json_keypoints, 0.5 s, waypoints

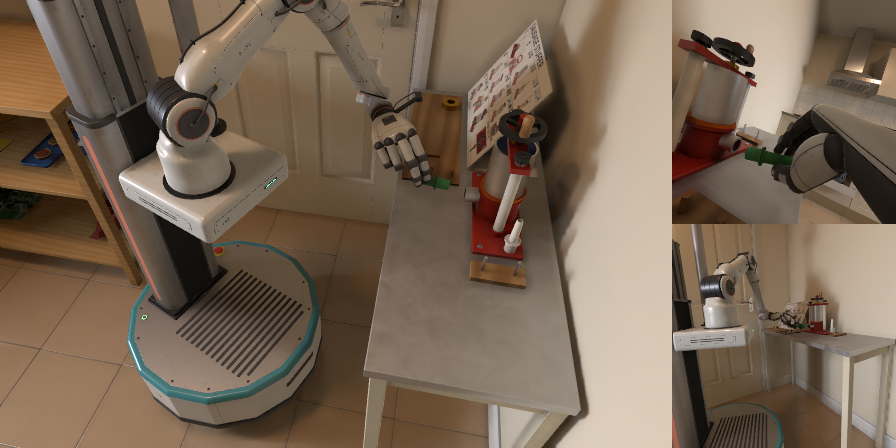R 479 343 814, 65 -30 -70, 39 -65 65, 15, tips 22 49 176, 34 85 178, 9 84 177, -14 61 80, -31 59 73. Base. Camera 827 -538 1594, -40 58 -71, 83 56 -1
{"arm": {"points": [400.6, 379.8, 897.8, 471.7, 354.8, 802.8, 485.3, 332.1, 825.4], "thumb": [21.6, 48.6, 176.4], "index": [33.6, 85.4, 178.0], "middle": [8.8, 83.9, 177.1], "ring": [-14.1, 61.2, 79.8], "little": [-31.2, 59.4, 72.5]}, "base": [0.0, 0.0, 0.000]}

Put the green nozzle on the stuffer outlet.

{"arm": {"points": [419.0, 371.0, 853.9, 513.2, 351.6, 781.3, 516.4, 335.1, 792.7], "thumb": [22.6, 58.6, 173.4], "index": [32.5, 78.5, 176.0], "middle": [8.7, 79.6, 175.2], "ring": [-14.3, 61.6, 79.5], "little": [-30.4, 58.8, 72.6]}, "base": [0.0, -0.1, 0.000]}
